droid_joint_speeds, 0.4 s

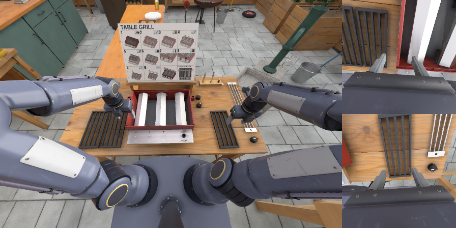R joints 32 2 15 121 -24 54 -5, 323 -334 964, 0 0 -100, 3 -100 0, 68. L joints -35 11 -35 120 -18 49 12, 366 228 964, 5 0 -100, 0 -100 0, 68. Torso joints 505. Base. Camera 40 -1 1504, 53 -1 -85, -2 -100 0

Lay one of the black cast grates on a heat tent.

[0.00, 0.00, 0.00, 0.00, 0.00, 0.00, 0.00, 0.38, 0.42, -0.22, -0.22, -0.04, -0.06, 0.10, -0.65, 0.39, 0.000, 0.000, 0.000, 0.000]
